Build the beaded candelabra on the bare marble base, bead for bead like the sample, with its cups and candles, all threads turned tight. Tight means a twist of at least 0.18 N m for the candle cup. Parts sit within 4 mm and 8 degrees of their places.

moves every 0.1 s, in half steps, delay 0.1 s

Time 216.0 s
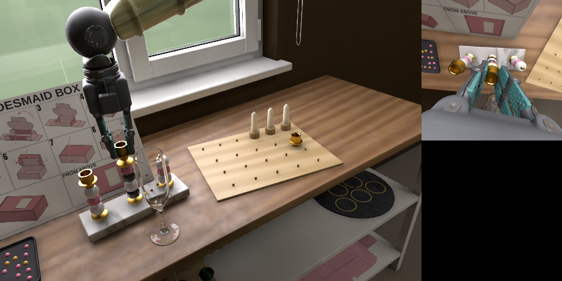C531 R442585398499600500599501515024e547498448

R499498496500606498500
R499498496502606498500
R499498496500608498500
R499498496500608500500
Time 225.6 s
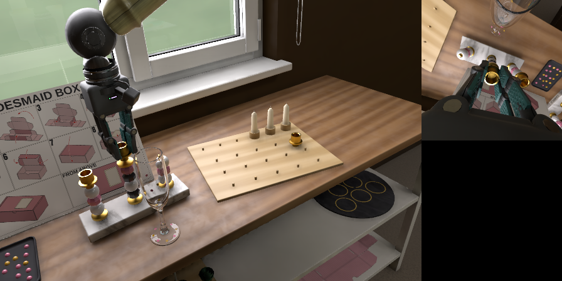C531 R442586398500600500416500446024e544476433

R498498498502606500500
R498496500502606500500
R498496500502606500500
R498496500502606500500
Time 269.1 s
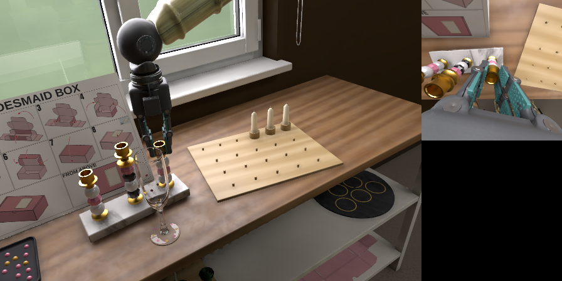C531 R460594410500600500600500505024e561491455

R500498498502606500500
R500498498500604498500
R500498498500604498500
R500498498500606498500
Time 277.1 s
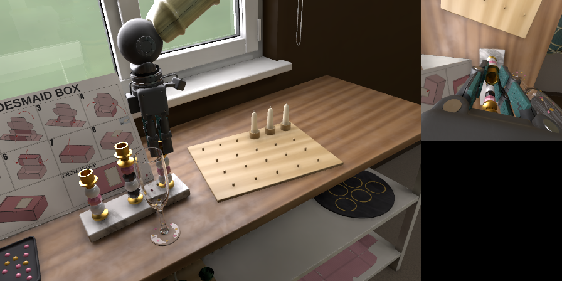C531 R460594410500600500525500403024e559480448

R498496498500590500500
R498496498500570500500
R498494498500558500500
R498494498500554500500e491474475
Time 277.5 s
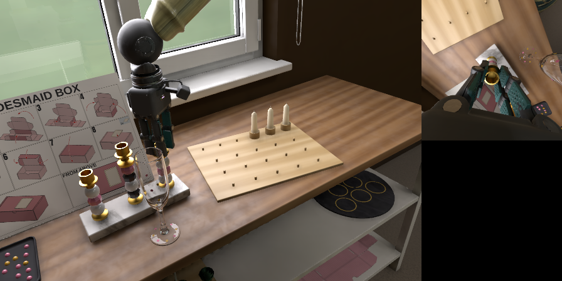C531 R460594410500600500455500411024e556472442

R498494498500554500500
R498494498500554500500
R498494500500554500500
R498494500500554500500
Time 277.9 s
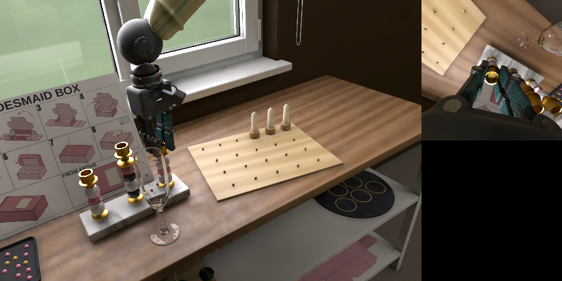C531 R460594410500600500427500431024e555469438

R498494500500544500500
R500500500500494500500
hold
hold
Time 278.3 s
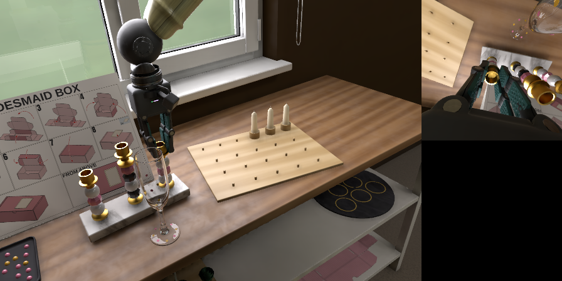C531 R460594410500600500414500448024e554467436

hold
hold
R500500498500516500500
R500500498500534500500
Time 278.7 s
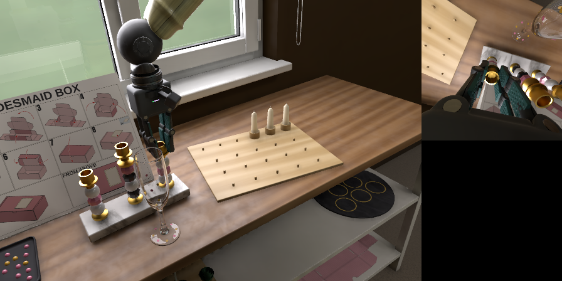C531 R460594410500600500416500446024e554467436

R500500498500528500500
hold
hold
R500500500500504500516
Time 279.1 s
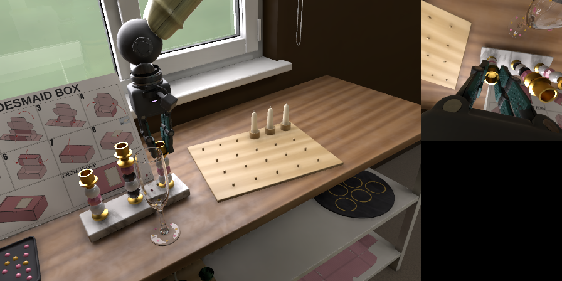C531 R460594410500600500409500458024e553466434

hold
hold
hold
hold
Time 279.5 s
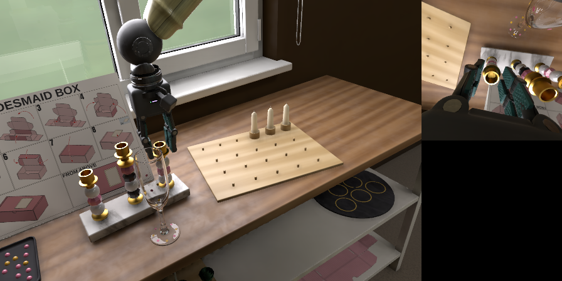C531 R460594410500600500409500459040e553465434

hold
R502476498
R502454500
R505438505500496500500
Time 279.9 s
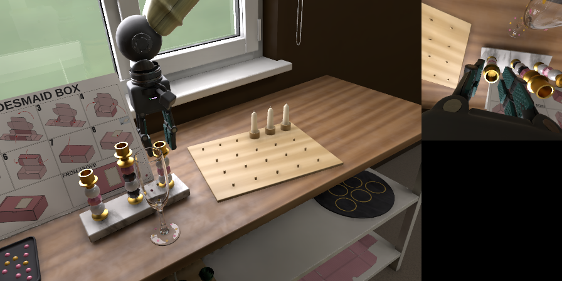C531 R460589410500600500409500459040e555463434

R513436512500488500500
R525452523500478500500
R538474535500470500500
R546492541500466500500
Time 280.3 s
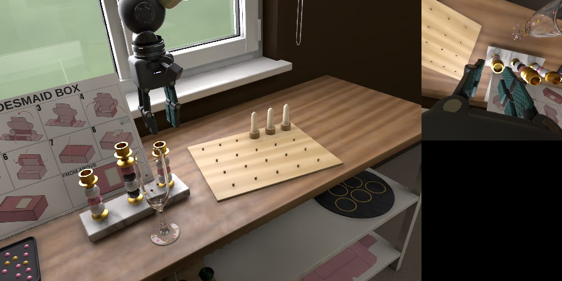C531 R464579413500600500414500448040e562459437

R550506542500466498500e550508540
R548514543500466498500e547512539
R546514543500464500493e550516540
R548514543500464500500e550518540
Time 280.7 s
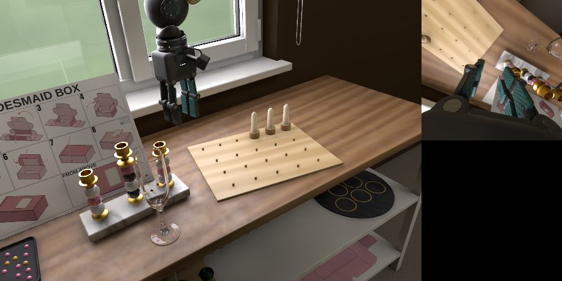C531 R474581423500600500431500428040e573461445

R551514544500466500500
R548514543500466498500
R548512541500466498500
R548512543500464500500
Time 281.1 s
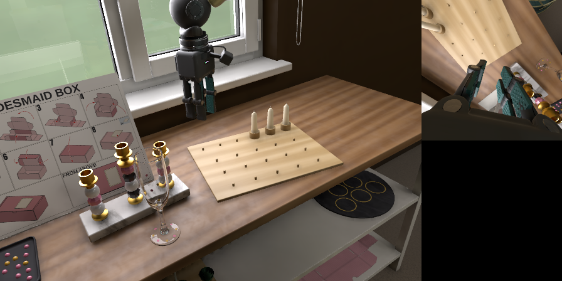C531 R485584432500600500453500412033e585465454

R550514542500464500500
R548514543500466500500
R546514543502466500500
R548514543502466500500
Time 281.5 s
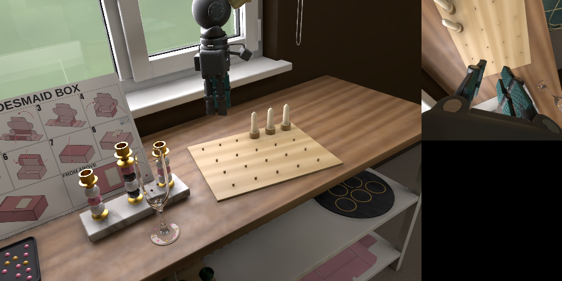C531 R496587442499600500478500402033e597470462

R548512543500466498500
R548512541500466498500
R548514543500464500500
R548514543500464500500
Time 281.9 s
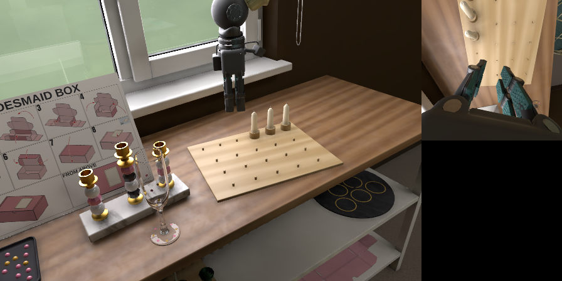C531 R507590451500600500504500400033e610475467

R548514543500466500500
R548514541500466500500
R548512541500466500500
R548512543502464498500
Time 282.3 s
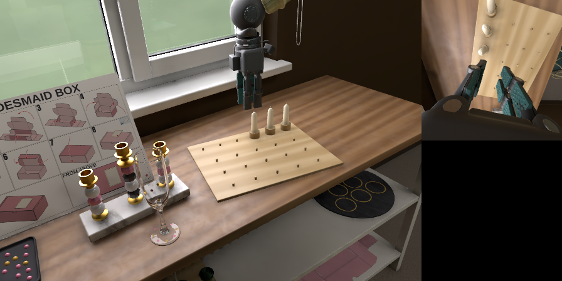C531 R519593462499600499534500406033e626482472

R548512543502466498500
R548516543500478500500
R551518544500490500500
R540520534
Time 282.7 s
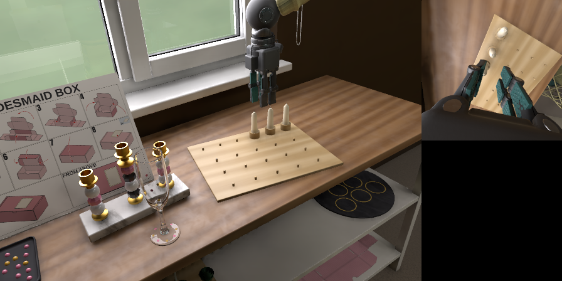C531 R530597472500600500550500413033e638488473

R525520521
R510514510
hold
hold
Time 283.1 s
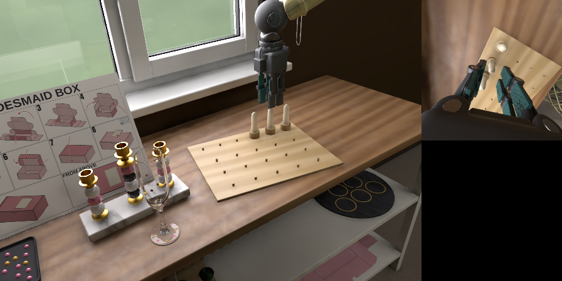C531 R533600475500600500550500413033e641490474

hold
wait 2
R500522498
R500548498
R500562498
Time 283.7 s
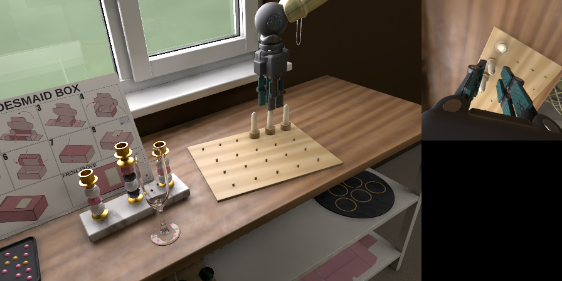C531 R533603475500600500550500413033e640490474

R500560498
R500550498
R500538498
R500520498
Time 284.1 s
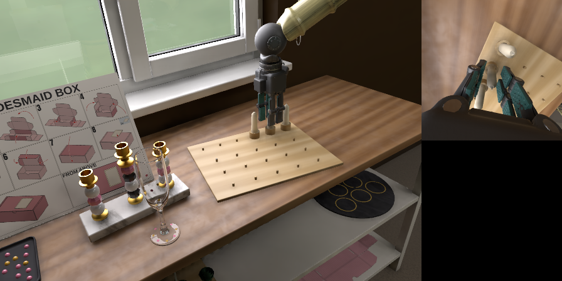C531 R533616475500600500550500413033e635495476

hold
hold
R500498500500500500474
R500500500
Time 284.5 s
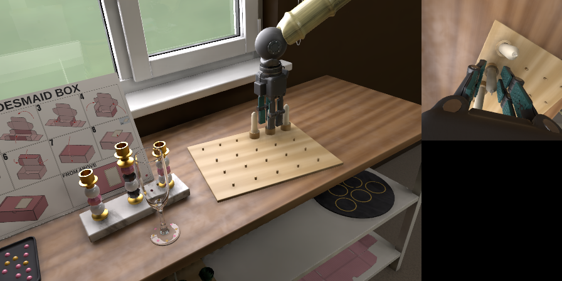C531 R533617475500600500550500413030e634496476

hold
hold
hold
hold
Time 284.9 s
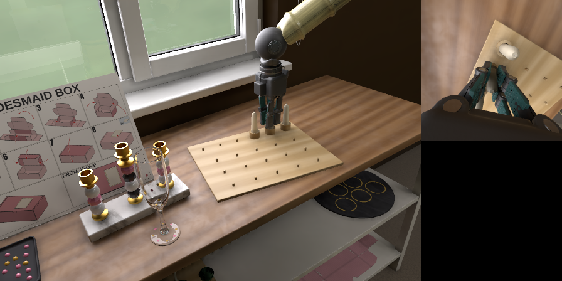C531 R533617475500600500550500413014e635496476

R500476498
R500448498
R500420498
R498404498500498500500
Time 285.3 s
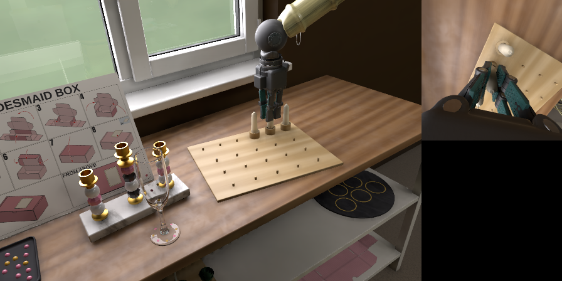C531 R533607475500600500550500413014e638492475

R490404494500488500500
R481414486500478500500
R463434471500474498500
R447454456500472498500
